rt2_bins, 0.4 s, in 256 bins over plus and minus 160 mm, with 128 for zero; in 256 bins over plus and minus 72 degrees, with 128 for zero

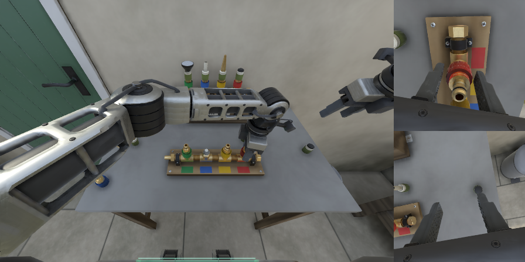R 427 -415 223, 34 0 -94, 0 -100 0, 54. L 380 -174 83, 0 1 -100, -97 25 1, 46. Base. Head 0 49. Camera 118 0 495, 66 0 -75, 0 -100 0

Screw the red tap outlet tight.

0 128 128 128 128 128 128 131 128 128 128 128 127 216 148 128 128 128 128 128
